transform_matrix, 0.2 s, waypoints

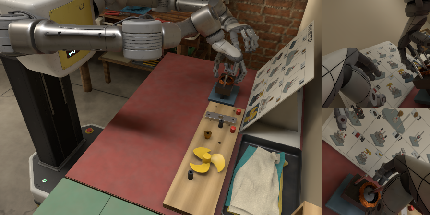R 661 164 88, -1 -10 -100, 100 -1 -1, 61, tips 12 12 134, 26 89 135, 6 89 136, -11 43 71. L 690 326 119, 45 -58 -69, -54 43 -72, 39, tips 14 -23 134, 25 -79 136, 7 -79 135, -11 -80 132. Base. Camera 785 -778 677, -30 72 -63, 92 39 1
right matrix: 0.005 1.000 -0.006 0.661 0.995 -0.006 -0.098 0.164 -0.098 -0.006 -0.995 0.088; gripper: 0.061; thumb: 0.012 0.012 0.134; index: 0.026 0.089 0.135; middle: 0.006 0.089 0.136; ring: -0.011 0.043 0.071
left matrix: -0.711 -0.545 0.445 0.690 -0.693 0.434 -0.576 0.326 0.120 -0.718 -0.686 0.119; gripper: 0.039; thumb: 0.014 -0.023 0.134; index: 0.025 -0.079 0.136; middle: 0.007 -0.079 0.135; ring: -0.011 -0.080 0.132
base: 0.000 0.000 0.000

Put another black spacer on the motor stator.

right matrix: 0.005 1.000 -0.007 0.661 0.995 -0.006 -0.098 0.164 -0.098 -0.006 -0.995 0.120; gripper: 0.042; thumb: 0.013 0.022 0.133; index: 0.025 0.085 0.135; middle: 0.006 0.083 0.135; ring: -0.011 0.044 0.071
left matrix: -0.711 -0.545 0.445 0.690 -0.693 0.434 -0.576 0.326 0.121 -0.718 -0.686 0.119
